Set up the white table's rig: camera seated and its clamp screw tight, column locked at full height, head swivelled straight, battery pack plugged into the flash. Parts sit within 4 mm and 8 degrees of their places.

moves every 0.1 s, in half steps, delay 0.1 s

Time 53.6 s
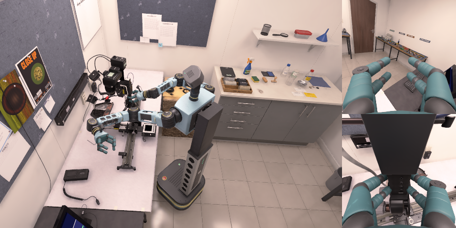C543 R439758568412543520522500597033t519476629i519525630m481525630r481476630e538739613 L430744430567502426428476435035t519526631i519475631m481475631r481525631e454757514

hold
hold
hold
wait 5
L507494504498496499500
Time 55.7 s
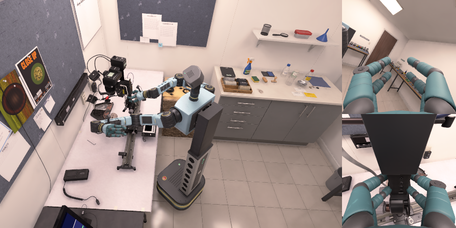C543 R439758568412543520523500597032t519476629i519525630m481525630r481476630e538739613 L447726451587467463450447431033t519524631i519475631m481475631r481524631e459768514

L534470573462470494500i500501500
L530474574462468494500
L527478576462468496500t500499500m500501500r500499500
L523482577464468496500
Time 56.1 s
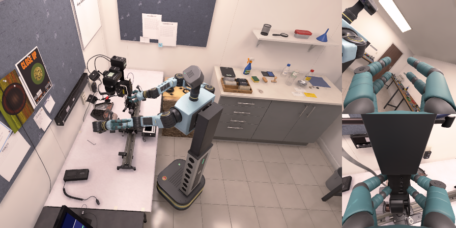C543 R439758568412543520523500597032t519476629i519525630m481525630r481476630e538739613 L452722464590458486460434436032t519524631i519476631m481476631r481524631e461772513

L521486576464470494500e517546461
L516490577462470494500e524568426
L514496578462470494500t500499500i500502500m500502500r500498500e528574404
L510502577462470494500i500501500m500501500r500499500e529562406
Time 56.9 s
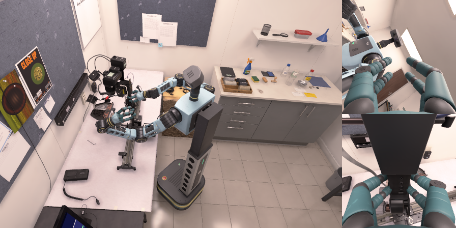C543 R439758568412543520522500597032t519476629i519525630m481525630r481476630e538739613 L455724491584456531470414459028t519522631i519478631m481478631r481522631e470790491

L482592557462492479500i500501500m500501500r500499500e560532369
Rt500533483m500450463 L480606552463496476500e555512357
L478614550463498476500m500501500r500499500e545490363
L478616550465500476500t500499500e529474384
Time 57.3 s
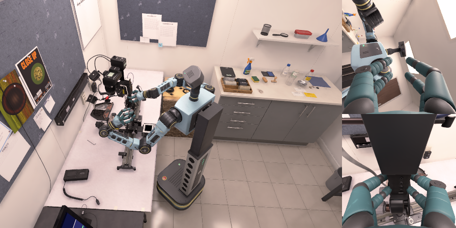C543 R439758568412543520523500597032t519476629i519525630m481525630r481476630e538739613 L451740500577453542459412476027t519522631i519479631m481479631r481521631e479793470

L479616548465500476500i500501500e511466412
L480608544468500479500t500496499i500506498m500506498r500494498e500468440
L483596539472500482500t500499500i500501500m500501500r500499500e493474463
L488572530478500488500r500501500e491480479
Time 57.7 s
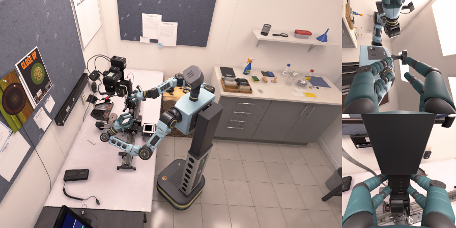C543 R439758568412543520523500597032t519476629i519525630m481525630r481476630e538739613 L447758508571451550448415492021t519519630i519482630m481482630r481518630e481788458

L492550521484498491500i500498501m500498501e491488489
L497528512e495492495
hold
L502502501498500499500m500499500
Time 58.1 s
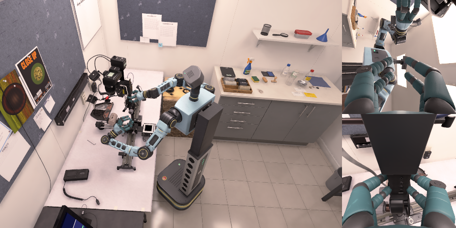C543 R439758568412543520523500597032t519476629i519525630m481525630r481476630e538739613 L445765511569452554444417498023t519520631i519480631m481480631r481520631e480787456

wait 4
L502498501
hold
L500498500
L502498501
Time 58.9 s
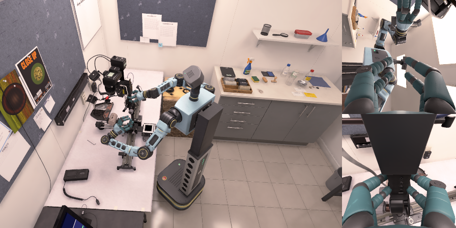C543 R439758568412543520523500597032t519476629i519525630m481525630r481476630e538739613 L445765511569452554444417498023t519520631i519480631m481480631r481520631e480787456

L502498501
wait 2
L496494507501500498500
L489488518504498493500i500501500m500502500r500499500
L476480537508496486500i500501500m500501500
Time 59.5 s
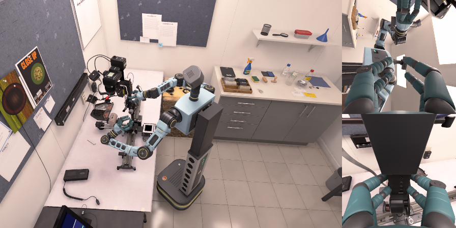C543 R439758568412543520523500597032t519476629i519525630m481525630r481476630e538739613 L445764511569452554444417498023t519520631i519480631m481480631r481520631e479787457

L461470554512492478500
L446462570514490473500t500496499i500506498m500506498r500495498
L434456582517490467500t499500500i500501500m500501500r500499500
L427456586518488463500t500496499i500506498m500507498r500494498
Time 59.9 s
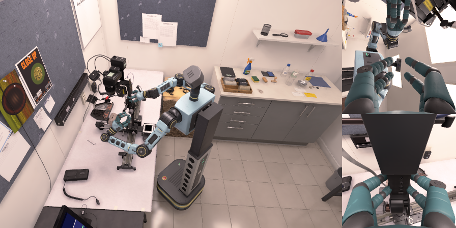C543 R439758568412543520523500597032t519476629i519525630m481525630r481476630e538739613 L437759520560440553434425490019t519518630i519483630m481483631r481518630e475789466

L423458587519488462500t500501501i500498501m500499501r500502501
L419460584519488460500t500496499i500506498m500506498r500495499
L417464583519488462500t500501501i500498501m500498501r500503501
L418468579519488462500m500498501r500501501
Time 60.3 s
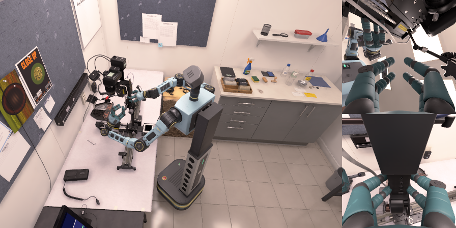C543 R439758568412543520523500597032t519476629i519525630m481525630r481476630e538739613 L424752534543423548421442479015t518516630i519486630m481486630r481516630e470789481

L422470574516488465500
L434470567512490470500
L447468558511492476500
L464466548
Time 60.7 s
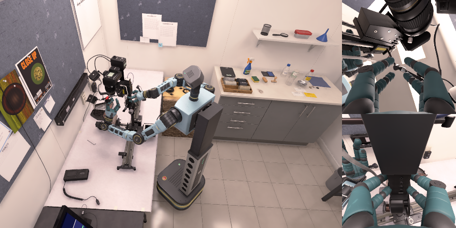C543 R439758568412543520523500597032t519476629i519525630m481524630r481476630e538739613 L411747546525413542413460470019t518518631i519483631m481483631r481518631e466786494

L476464541t500499500
L485464533501498496500
L491468527
L497476520
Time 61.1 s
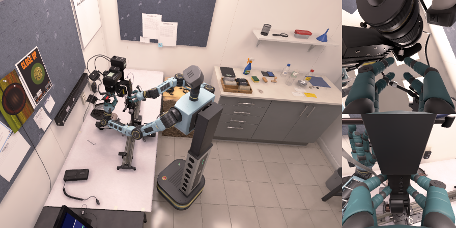C543 R439758568412543520523500597032t519476629i519525630m481525630r481476630e538739613 L406741553521411540412465467018t518517631i519483631m481483631r481518631e464782500

L499484512
L502490507
hold
Rt500533484r500550462
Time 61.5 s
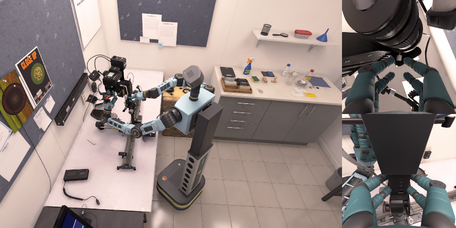C543 R439758568412543520523500597032t519476629i519525630m481525630r481476630e538739613 L405739555520411540412466467018t518517631i519483631m481483631r481518631e464782501

hold
L502498499
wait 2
L504496499501500496500
L508492502505500491500
L511486505509500484500
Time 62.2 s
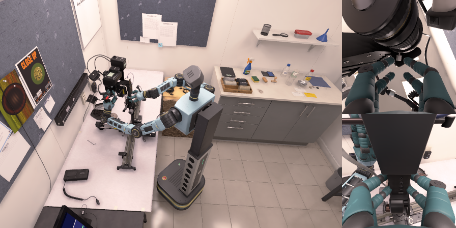C543 R439758568412543520522500597032t519476629i519525630m481525630r481476630e538739613 L405739555519410540412467467018t518517631i519483631m481483631r481518631e464783500

L515482506513500476500
L517478507517500469500
L519476507517500467500
L517474505517500469500
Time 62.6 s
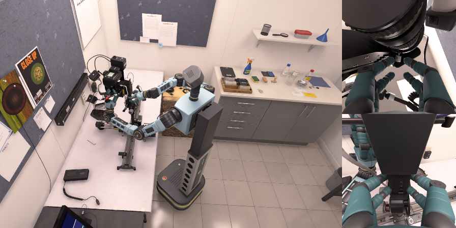C543 R439758568412543520523500597032t519476629i519525630m481525630r481476630e538739613 L407736556506406533408482465018t518517631i519483631m481483631r481518631e471790501

L514474504515500475500
L510476503512500480500
L506478500508500486500
L506482500505500491500
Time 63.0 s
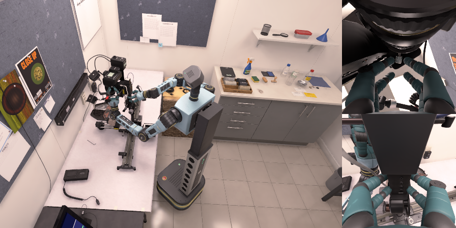C543 R439758568412543520522500597032t519476629i519525630m481524630r481476630e538739613 L408731557492404526407498464018t518517631i519483631m481483631r481518631e477794503

L504488499503500495500
L504492501
hold
hold
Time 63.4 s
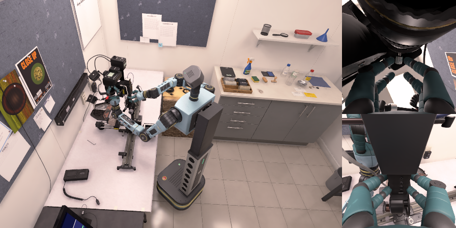C543 R439758568412543520522500597032t519476629i519525630m481525630r481476630e538739613 L408730557489403524407502464018t518517631i519483631m481483631r481518631e478794503

Lt500495500i500504500m500505500r500495500
hold
Lt500495500i500504500m500505500r500495500
Lt500499499m500503499r500498500
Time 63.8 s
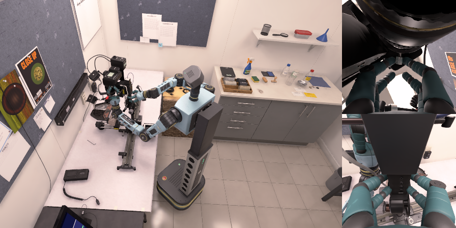C543 R439758568412543520523500597032t519476629i519525630m481525630r481476630e538739613 L408730557489403524407501464012t518514632i519486631m481485632r481513631e478794503

Lt500487494i500517492m500519491r500483492
Lt500477487i500532481m500534479r500469481
Lt500472483i500537473m500541471r500464474
Lt500471483m500540471r500476481
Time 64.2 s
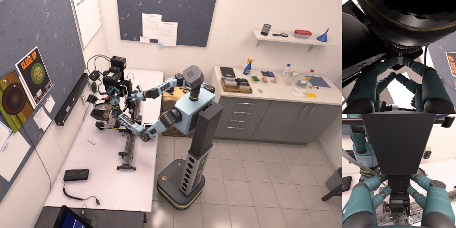C543 R439758568412543520522500597032t519476629i519525630m481524630r481476630e538739613 L409729557490403524407501464007t518513631i519490630m481486631r481494622e478794503

Li500534475r500484487
Li500535474m500541470r500484487
hold
L499498498494502509500
L499498498489502518500
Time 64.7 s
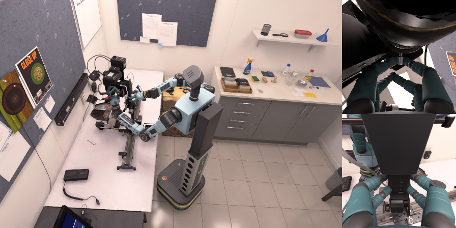C543 R439758568412543520522500597032t519476629i519525630m481524630r481476630e538739613 L409729557491403524407500464007t518513631i519490630m481486631r481494622e478794503

L497498497482502528500
L497498497480500534500
L497498497477500539500t500472484i500535475m500539472
L497496497476500543500
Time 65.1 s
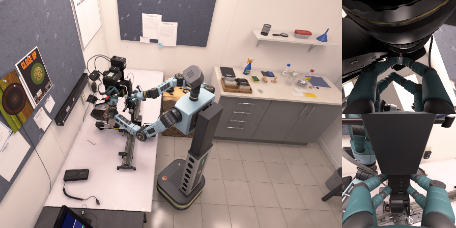C543 R439758568412543520522500597032t519476629i519525630m481524630r481476630e538739613 L408729557508406534409479465007t518512630i519489630m481489630r481496623e470789500

L497496497473502545500
L499496498473500545500t500474484m500536473r500482486
Rt500532485i501449462 L499496498476500543500t500474485i500535475m500535474r500482487
L501496498476500541500
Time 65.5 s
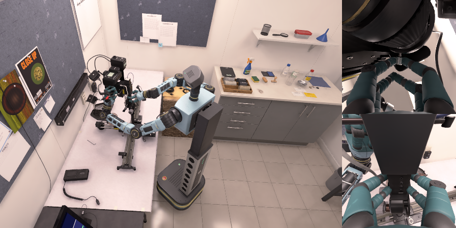C543 R439758568412543520523500597032t519476629i519525630m481524630r481476630e538739613 L408729557531417547417453470007t518511630i519488630m481490630r481497623e461779498

L501496498477500539500
L501496498480500534500
L501496498487500524500
Li500536474
